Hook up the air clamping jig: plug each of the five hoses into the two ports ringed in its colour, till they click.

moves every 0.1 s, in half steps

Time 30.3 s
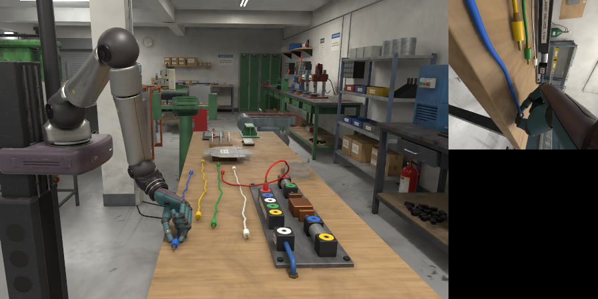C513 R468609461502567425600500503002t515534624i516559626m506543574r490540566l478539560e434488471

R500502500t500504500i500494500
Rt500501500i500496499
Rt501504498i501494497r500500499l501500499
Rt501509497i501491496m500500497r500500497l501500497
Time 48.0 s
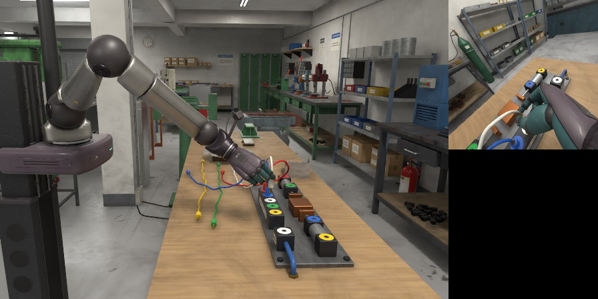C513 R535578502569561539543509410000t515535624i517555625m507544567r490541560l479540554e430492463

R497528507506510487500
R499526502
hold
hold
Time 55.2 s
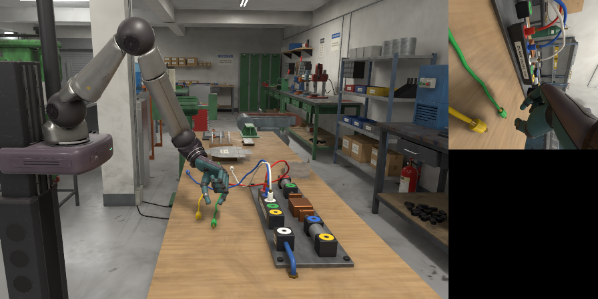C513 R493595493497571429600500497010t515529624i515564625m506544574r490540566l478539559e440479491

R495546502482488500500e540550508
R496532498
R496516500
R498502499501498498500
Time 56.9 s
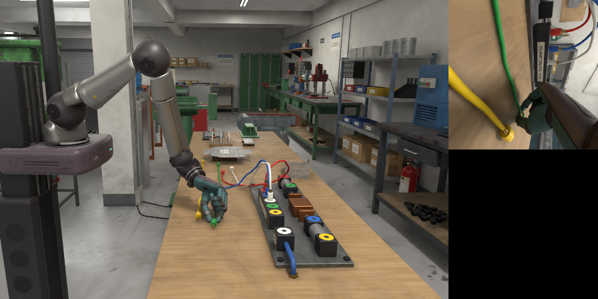C513 R492609493500567426600500500000t515536624i516559626m506544574r490540566l478539559e450493493

Rt500505500i500495500
R498500499t500503499i500496499
Rt500507497i501493497m500500498r500500498l501500498
Rt501514495i502486495m500500497r500500497
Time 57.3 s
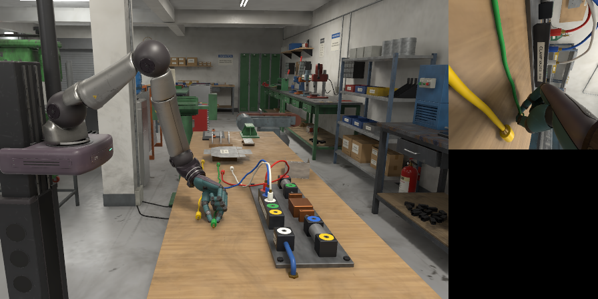C513 R492609493500567426600500500000t515537625i516557626m506544574r490540566l478539559e450493493

R498496499t500508498i501492498m500500497r500500497l501500497
R498482499m500500497r500500497
R500464500m500500497r500500497l500500498e483472494
R510446498509506500500m500500497l500500498
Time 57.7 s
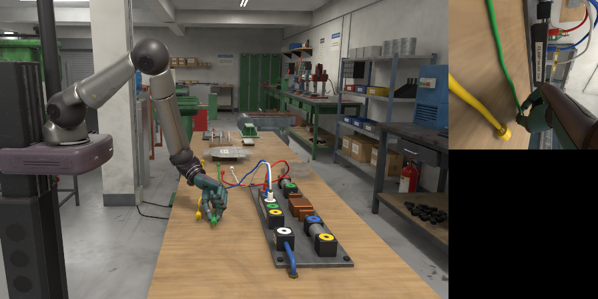C513 R492608493500567426600500500000t515537625i516557626m506544570r490540562l479540556e448490493

R521438497520514500500
R529444494529522498500m500500498r500501499l500501499
R533458496534526498500
R533468496536528495500
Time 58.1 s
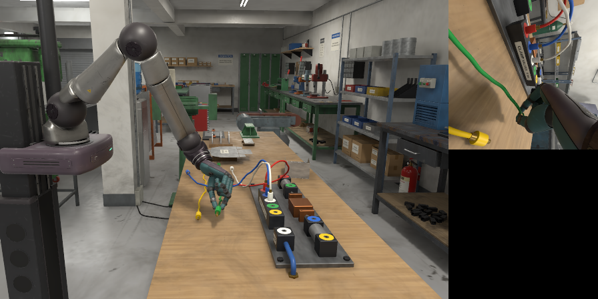C513 R497598493492577437599501489000t515537625i516557626m507544567r490541560l479540554e441482489

R534472494536528495500
R534472494537526493500e472490465
R534472494537526491500
R532472493536526490500
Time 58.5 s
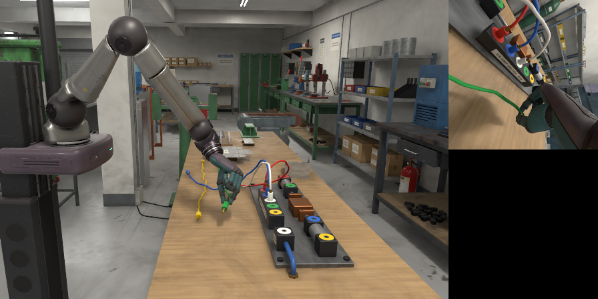C513 R503593493486590458596502473000t515537625i516557626m507544567r490541560l479541554e436479483

R532474493534528489500
R531474495535528488500
R529476494535528486500
R529476494534526485500
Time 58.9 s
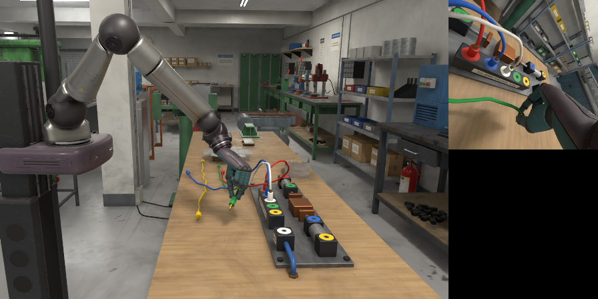C513 R509589493487597481590503457000t515537625i516557626m507544567r490541560l479541554e432478478

R529474494532526484500
R529476494531528481500
R529476494532528480500
R528478493530528479500
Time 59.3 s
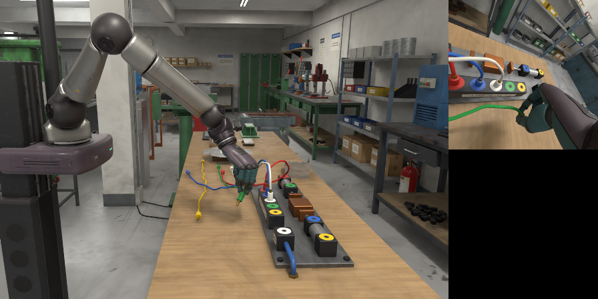C513 R515585492497600502582504443000t515537625i516557626m507544567r490541560l479541554e429479474

R527476495528528478500
R526476497528528478500e488508479
R526476497526528477500
R527478495527528475500
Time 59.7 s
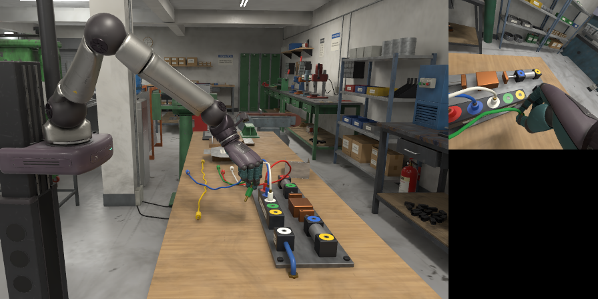C513 R520582492510598517573505431000t515537625i516557626m507544567r490541560l479541554e426480471

R526478497525528474500
R526480497524528474500
R525480499522528473500
R525480499521528470500
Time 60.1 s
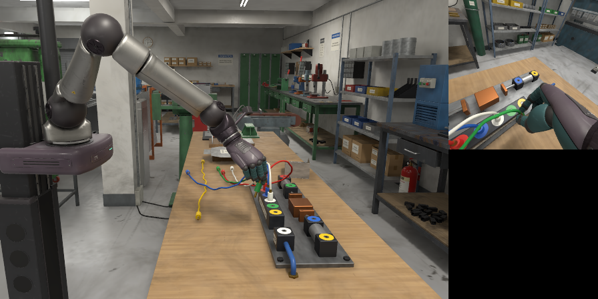C513 R527577492531591529559506419000t515537625i516557626m507544567r490541560l479541554e425480469

R527480499521528470500
R527480499519528469500
R526486497519528469500e507534477
R519506493517528468500
